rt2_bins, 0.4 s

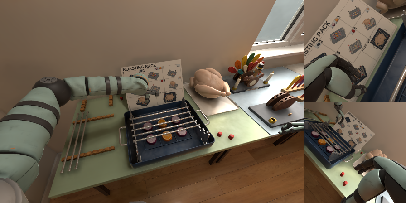R 440 -367 252, -5 19 -98, 77 64 9, 80, tips 12 -7 104, 17 85 105, 3 85 106. L 617 205 161, -1 0 -100, -98 -20 1, 17, tips 13 -24 105, 18 -54 105, 4 -54 105. Base. Head 16 37. Camera 135 23 629, 70 22 -68, 27 -96 -3

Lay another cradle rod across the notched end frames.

0 128 128 128 128 128 128 3 128 128 128 128 128 128 128 128 128 119 193 129 129 131 71 198 128 128 128 128 127 129 128 128 128 128 128 128 128 128
